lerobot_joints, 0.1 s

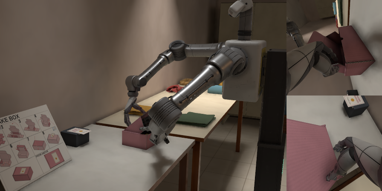R joints 87 28 -106 78 108 -51 27, 629 -47 887, -56 -20 -80, 64 51 -57, 94, tips 10 -5 134, 25 105 135, 7 106 136, -11 107 131. L joints 33 56 -81 107 -79 -30 71, 535 102 900, 90 -13 -41, 2 97 -26, 19, tips 16 -34 133, 25 -69 135, 6 -70 135, -11 -71 132. Torso joints 800. Base. Camera -173 1750 1429, 39 -90 -19, -92 -40 2
{"right_j1.pos": 87.4, "right_j2.pos": 28.4, "right_j3.pos": -106.3, "right_j4.pos": 78.4, "right_j5.pos": 107.6, "right_j6.pos": -51.2, "right_j7.pos": 27.0, "right_grip.pos": 91, "right_thumb_x.pos": 9.5, "right_thumb_y.pos": -4.9, "right_thumb_z.pos": 134.0, "right_index_x.pos": 25.4, "right_index_y.pos": 105.2, "right_index_z.pos": 135.1, "right_middle_x.pos": 6.9, "right_middle_y.pos": 106.4, "right_middle_z.pos": 135.6, "right_ring_x.pos": -11.3, "right_ring_y.pos": 106.6, "right_ring_z.pos": 131.4, "left_j1.pos": 32.8, "left_j2.pos": 56.3, "left_j3.pos": -81.1, "left_j4.pos": 107.5, "left_j5.pos": -79.3, "left_j6.pos": -30.3, "left_j7.pos": 70.6, "left_grip.pos": 18, "left_thumb_x.pos": 16.0, "left_thumb_y.pos": -34.1, "left_thumb_z.pos": 133.0, "left_index_x.pos": 24.9, "left_index_y.pos": -68.7, "left_index_z.pos": 135.3, "left_middle_x.pos": 6.5, "left_middle_y.pos": -69.5, "left_middle_z.pos": 135.3, "left_ring_x.pos": -11.0, "left_ring_y.pos": -71.5, "left_ring_z.pos": 131.8, "t1.pos": 800.1, "forward.pos": 0.0, "left.pos": 0.0, "turn_left.pos": 0.0}

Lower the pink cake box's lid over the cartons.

{"right_j1.pos": 87.4, "right_j2.pos": 28.4, "right_j3.pos": -106.4, "right_j4.pos": 78.5, "right_j5.pos": 107.5, "right_j6.pos": -51.1, "right_j7.pos": 27.1, "right_grip.pos": 91, "right_thumb_x.pos": 9.5, "right_thumb_y.pos": -3.8, "right_thumb_z.pos": 133.0, "right_index_x.pos": 25.3, "right_index_y.pos": 106.2, "right_index_z.pos": 135.1, "right_middle_x.pos": 6.9, "right_middle_y.pos": 106.5, "right_middle_z.pos": 135.6, "right_ring_x.pos": -11.2, "right_ring_y.pos": 106.8, "right_ring_z.pos": 131.4, "left_j1.pos": 31.2, "left_j2.pos": 57.7, "left_j3.pos": -81.4, "left_j4.pos": 111.5, "left_j5.pos": -77.1, "left_j6.pos": -31.7, "left_j7.pos": 66.4, "left_grip.pos": 31, "left_thumb_x.pos": 14.0, "left_thumb_y.pos": -24.1, "left_thumb_z.pos": 134.0, "left_index_x.pos": 24.9, "left_index_y.pos": -74.7, "left_index_z.pos": 135.3, "left_middle_x.pos": 6.5, "left_middle_y.pos": -73.5, "left_middle_z.pos": 135.3, "left_ring_x.pos": -11.0, "left_ring_y.pos": -74.5, "left_ring_z.pos": 131.8, "t1.pos": 800.1, "forward.pos": -0.1, "left.pos": 0.0, "turn_left.pos": 0.0}
